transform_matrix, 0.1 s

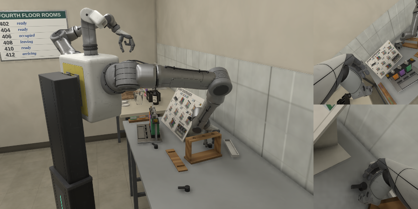R 657 -230 875, 0 0 -100, 99 -16 0, 48, tips 13 18 134, 26 82 135, 7 83 135, -11 44 71. L 532 417 1406, 0 0 -100, -82 57 0, 33, tips 14 -26 134, 25 -75 136, 7 -75 135, -11 -44 71. Base. Camera -466 -1059 1550, 62 73 -30, 75 -66 -3
right matrix: 0.158 0.987 -0.003 0.657 0.987 -0.158 -0.002 -0.230 -0.002 -0.002 -1.000 0.875; gripper: 0.048; thumb: 0.013 0.018 0.134; index: 0.026 0.082 0.135; middle: 0.007 0.083 0.135; ring: -0.011 0.044 0.071
left matrix: -0.574 -0.819 -0.004 0.532 -0.819 0.574 -0.003 0.417 0.005 0.002 -1.000 1.406; gripper: 0.033; thumb: 0.014 -0.026 0.134; index: 0.025 -0.075 0.136; middle: 0.007 -0.075 0.135; ring: -0.011 -0.044 0.071
base: 0.000 0.000 0.000

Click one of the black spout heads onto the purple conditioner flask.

right matrix: 0.159 0.987 0.000 0.657 0.987 -0.159 -0.002 -0.231 -0.002 0.000 -1.000 0.869; gripper: 0.040; thumb: 0.014 0.022 0.134; index: 0.026 0.077 0.135; middle: 0.007 0.078 0.135
left matrix: -0.573 -0.819 -0.004 0.532 -0.819 0.573 -0.003 0.418 0.005 0.001 -1.000 1.406; thumb: 0.015 -0.025 0.134; index: 0.025 -0.076 0.135; middle: 0.007 -0.076 0.135; ring: -0.011 -0.043 0.071
